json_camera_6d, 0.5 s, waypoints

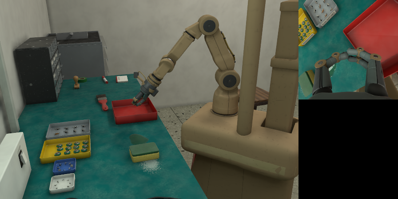R -63 22 1191, -60 74 30, 35 -9 93, 0, tips 0 -7 108, 10 5 109, -10 5 109. Camera 538, -3 -93 -36
{"arm": {"position": [-0.063, 0.022, 1.191], "rotation": [-0.713, -0.670, 0.207, 0.355, -0.090, 0.931], "gripper": 0.000, "thumb": [0.000, -0.007, 0.108], "index": [0.010, 0.005, 0.109], "middle": [-0.010, 0.005, 0.109]}}

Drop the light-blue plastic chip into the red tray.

{"arm": {"position": [-0.067, 0.035, 1.292], "rotation": [-0.682, -0.729, -0.061, 0.285, -0.342, 0.895], "gripper": 0.001, "thumb": [0.000, -0.005, 0.107], "index": [0.010, 0.003, 0.108], "middle": [-0.010, 0.003, 0.108]}}
